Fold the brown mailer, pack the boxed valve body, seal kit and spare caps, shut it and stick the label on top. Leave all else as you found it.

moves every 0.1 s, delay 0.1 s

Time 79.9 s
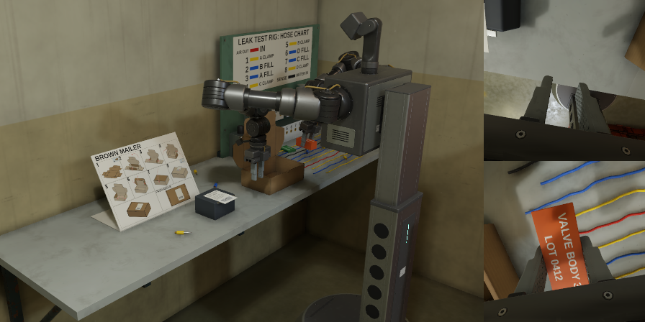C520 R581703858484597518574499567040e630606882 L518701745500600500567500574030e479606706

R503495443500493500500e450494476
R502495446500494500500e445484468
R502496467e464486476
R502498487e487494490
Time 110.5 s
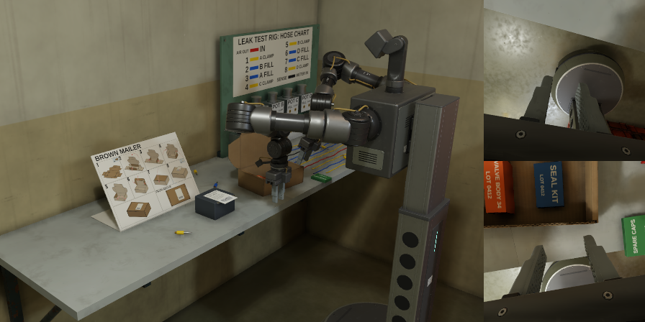C520 R571701798474594522564500577049e602600827 L537714721500600500563500577030e501619681

R549504542496503496500e544500547
R545506537496503496500e545502542
R539510530497503496500
R525523518
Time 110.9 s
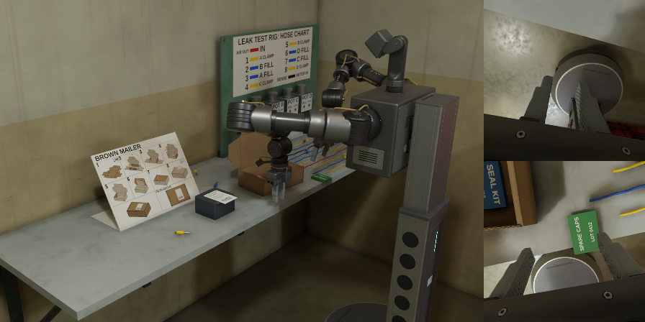C520 R591704816480597517567501574079e621601847 L538714721500600500563500577030e501619681

R511532507
R503524502
hold
hold
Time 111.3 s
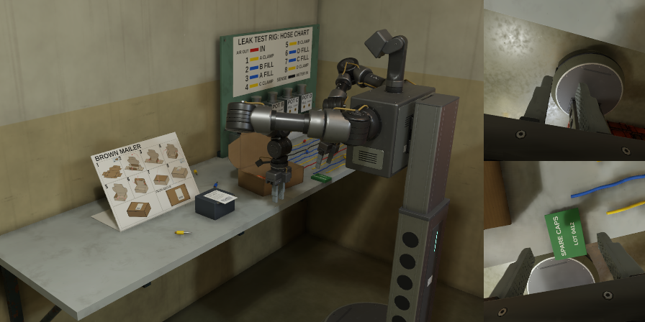C520 R596714819482597517568500573079e626611854 L537714721500600500563500577030e501619681

R501499499
hold
hold
R501517501500501499500
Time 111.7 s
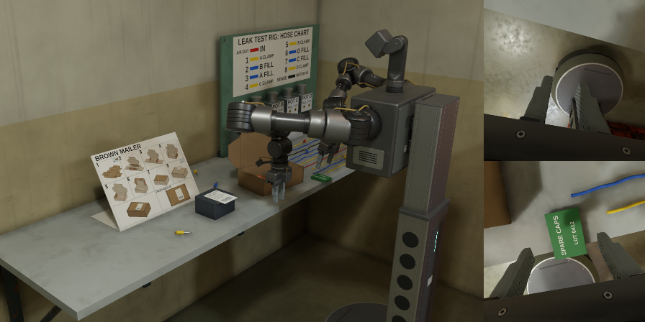C520 R596713819482597517568500573079e625611854 L538714721500600500563500577030e501619681

R501533501
R499534503
R498528504499500500500e501523503
R498517503
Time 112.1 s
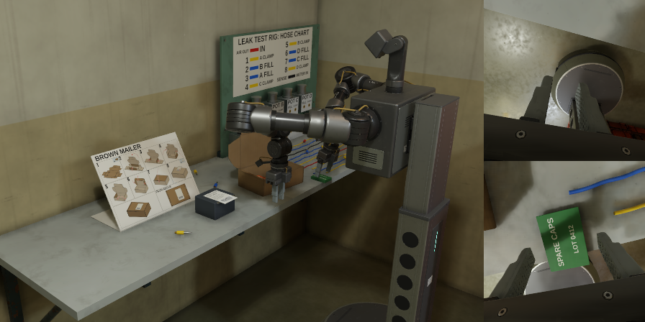C520 R596726820483597517569499573079e625621854 L537714721500600500563500577030e501619681

R499508501
R499504500
R499504501500500500469e503509503
R500503501e504508503
